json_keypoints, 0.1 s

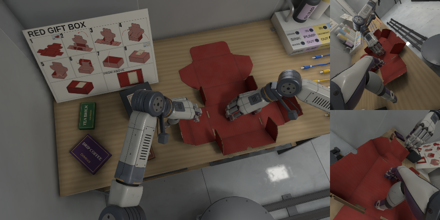R 511 -36 16, 1 1 -100, -2 100 1, 81, tips 16 -2 124, 20 92 125, 4 95 125, -13 95 121, -28 95 107. L 509 216 107, 0 0 -100, -1 100 0, 96, tips 15 12 123, 21 -105 124, 4 -105 126, -13 -104 122, -28 -101 104. Base. Camera 251 338 921, 36 -9 -93, -23 -97 0
{"right": {"points": [509.9, -37.9, 136.1, 511.9, -86.8, 15.5, 510.2, 13.9, 16.7], "thumb": [16.2, -2.4, 123.8], "index": [20.3, 91.8, 125.3], "middle": [3.7, 94.9, 124.6], "ring": [-12.6, 95.1, 121.4], "little": [-27.8, 94.6, 107.2]}, "left": {"points": [508.1, 215.7, 227.2, 508.1, 274.1, 107.4, 509.1, 158.1, 107.0], "thumb": [15.4, 12.0, 123.1], "index": [20.9, -105.4, 124.3], "middle": [3.7, -104.9, 125.6], "ring": [-12.7, -104.3, 121.9], "little": [-27.8, -100.7, 104.3]}, "base": [0.0, 0.0, 0.000]}

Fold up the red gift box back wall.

{"right": {"points": [509.0, -38.7, 119.3, 509.7, -88.6, -0.5, 507.6, 10.3, -0.9], "thumb": [15.5, -0.2, 124.1], "index": [20.8, 92.9, 125.2], "middle": [4.3, 94.1, 125.1], "ring": [-12.6, 95.0, 121.4], "little": [-27.7, 96.3, 106.1]}, "left": {"points": [511.3, 215.0, 226.2, 511.0, 273.4, 106.4, 512.0, 157.4, 106.0], "thumb": [15.4, 8.9, 124.1], "index": [20.9, -102.3, 125.3], "middle": [3.7, -101.9, 125.6], "ring": [-12.7, -101.4, 121.9], "little": [-27.8, -97.7, 105.3]}, "base": [0.0, -0.2, -0.001]}
